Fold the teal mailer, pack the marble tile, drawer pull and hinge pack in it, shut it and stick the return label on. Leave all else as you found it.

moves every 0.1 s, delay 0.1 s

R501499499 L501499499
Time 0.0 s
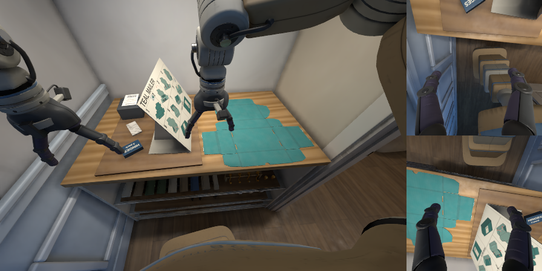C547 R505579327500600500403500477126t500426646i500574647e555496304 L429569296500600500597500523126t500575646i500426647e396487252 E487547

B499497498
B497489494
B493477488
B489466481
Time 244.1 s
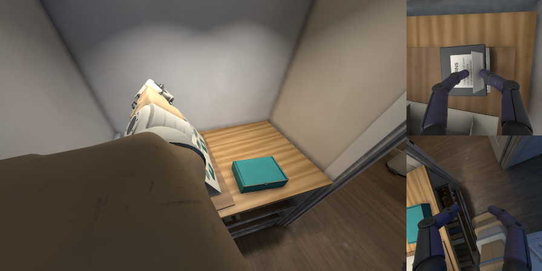C541 R598593246541591511489517402054t500464646i500534646e586514192 L421644393469592477465511593017t500517646i500484646e455554362 E572541

L497498502t500489496i500515494
L498498504501500501500t500498499i500503499e506488502
L497497503501500501500t500493498i500511496e505485504
L496496503502500500500t500502502i500498502e506487503
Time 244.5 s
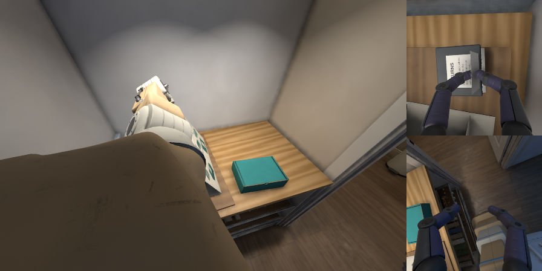C541 R598593246541590511489517402054t500464646i500534646e586514192 L420644396468592478465510593000t500510643i500494643e457550364 E572541

L497497502501500500500t500497499i500506498e508488503
L497498501t500494497i500509496e510492502
L498499500t500497499i500505498e508497501
Lt500498500i500502500
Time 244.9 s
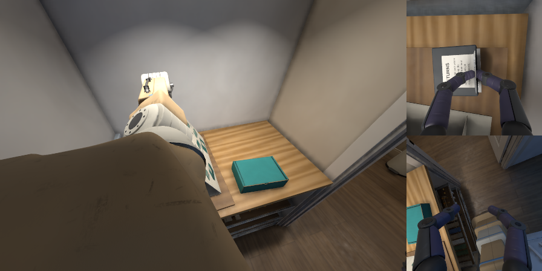C541 R598593246541591511489517402054t500464646i500534646e585514192 L419644398468592479465509593000t500509644i500495643e460546365 E572541

Lt500500501i500500501
Lt500501501i500499501
Li500499501
Lt500500501i500500501
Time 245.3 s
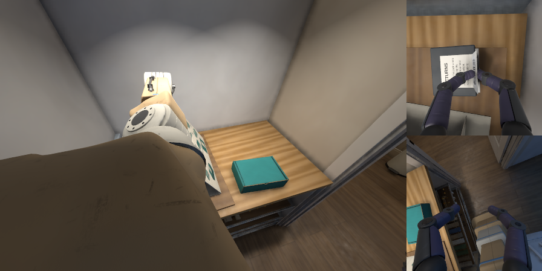C541 R598593246541591511489517402054t500464646i500534646e585514192 L419644398468592479465509593000t500510644i500494644e461546365 E572541

Lt500498499i500503499
hold
L500495496t500497499i500504498
L500493496
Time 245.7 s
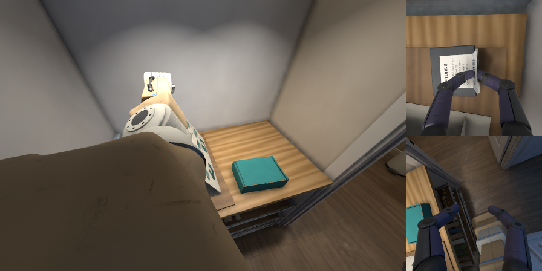C541 R598593246541591511489517402054t500464646i500534646e585514192 L419644398468592479465509593000t500509644i500494645e461546365 E572541

L500492496
L500492495
L501491493
Re499500502 L502490492e499487500
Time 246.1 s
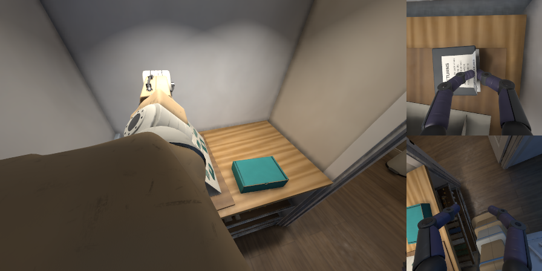C541 R598593246541591511489517402054t500464646i500534646e586514192 L419643398468592479465509593000t500509645i500494645e460544365 E572541

L502488491501500501500
L502487489502500501500
L502484485503500501500
L504481482503500501500
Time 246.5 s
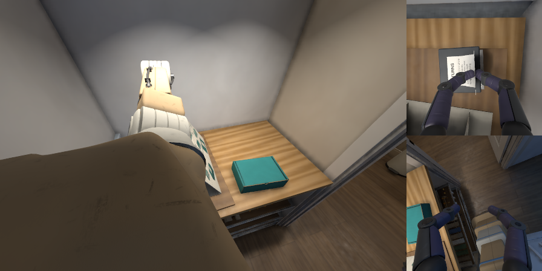C541 R598593246541591511489517402054t500464646i500534646e586514192 L420639395467592481465507593000t500508644i500494645e461536365 E572541

L506476479
L506473477501500500500
L507472477
L508472477498500499500
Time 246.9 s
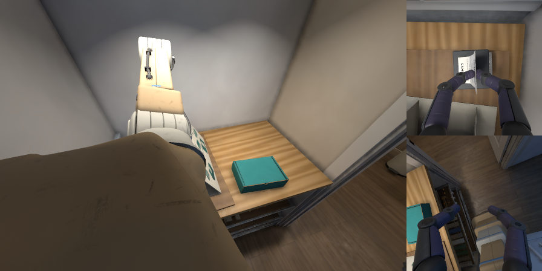C541 R598593246541591511489517402054t500464646i500534646e585514192 L423630388466593484465503594000t500508644i500495644e464521363 E572541

L509476476497500497500
L510483473498500495500
L512494470499500492500
L513504468501500491500
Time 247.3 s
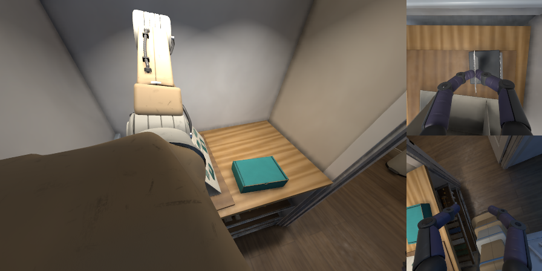C541 R598593247541591511489517402054t500464646i500534646e585514192 L427621378469594482466506594000t500508644i500495644e466508359 E572541

L513509469501501490500
L511508474501501492500
L506504484501500495500
hold
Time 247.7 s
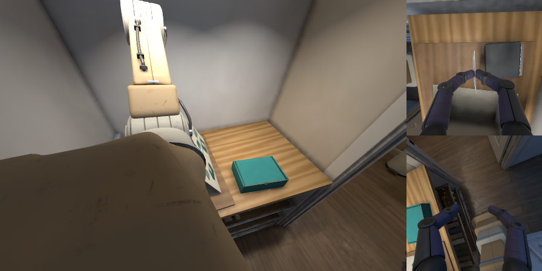C541 R598593247541591511489517402054t500464646i500534646e585514192 L433624366481597484468509594000t500508644i500495644e462504356 E572541

hold
Li500503499
hold
B503497504
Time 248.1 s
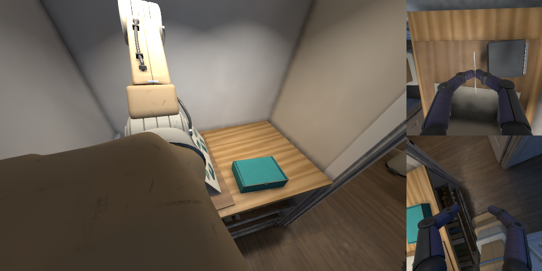C541 R598593247541591511489517402054t500464646i500534646e585514192 L433624365483597485467509594000t500508644i500494644e462504355 E572541

B509493512
B517488521
B524483529
L502498498 B530478537
